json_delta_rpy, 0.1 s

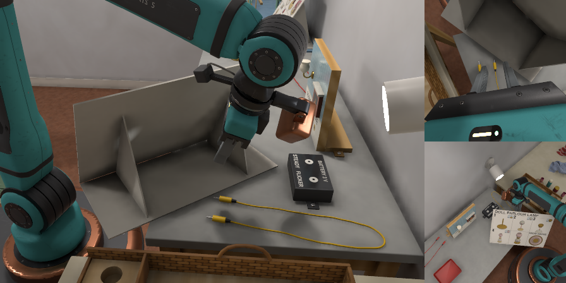R 532 -107 144, -32 22 -92, 9 97 21, 34. Camera 551 -657 515, -6 84 -54, 100 7 0

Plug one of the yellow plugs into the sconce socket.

{"arm": {"position": {"x": 1.9, "y": 2.5, "z": -13.6}, "rotation": {"roll": -1.8, "pitch": 2.1, "yaw": -2.5}}}
